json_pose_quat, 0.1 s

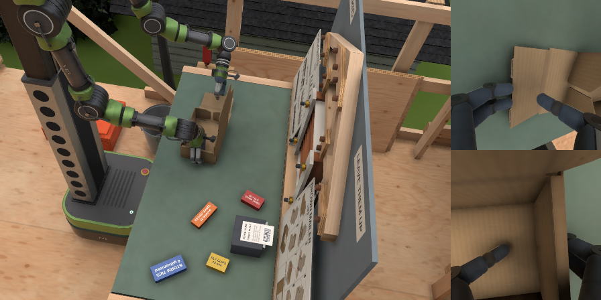R 527 -130 25, 24 -7 -97, -7 -100 6, 48, tips 0 -32 129, 12 33 131, -12 33 131. L 540 193 51, 1 -34 -94, -6 -94 34, 33, tips 0 24 130, 12 -26 132, -12 -26 131. Base. Camera 703 -1162 1472, -5 60 -80, 98 16 6
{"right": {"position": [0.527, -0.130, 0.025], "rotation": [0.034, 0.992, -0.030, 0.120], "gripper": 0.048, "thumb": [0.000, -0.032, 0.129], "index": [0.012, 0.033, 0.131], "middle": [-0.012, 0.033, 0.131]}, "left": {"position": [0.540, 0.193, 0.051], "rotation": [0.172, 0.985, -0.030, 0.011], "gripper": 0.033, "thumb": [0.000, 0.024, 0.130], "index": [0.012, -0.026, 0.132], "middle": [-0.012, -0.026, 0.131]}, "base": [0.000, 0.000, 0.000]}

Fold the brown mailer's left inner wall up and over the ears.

{"right": {"position": [0.525, -0.131, 0.016], "rotation": [0.047, 0.991, -0.029, 0.118], "gripper": 0.033, "thumb": [0.000, -0.032, 0.132], "index": [0.012, 0.027, 0.129], "middle": [-0.012, 0.027, 0.129]}, "left": {"position": [0.538, 0.176, 0.068], "rotation": [0.186, 0.981, -0.027, 0.044], "gripper": 0.016, "index": [0.012, -0.017, 0.128], "middle": [-0.012, -0.016, 0.128]}}
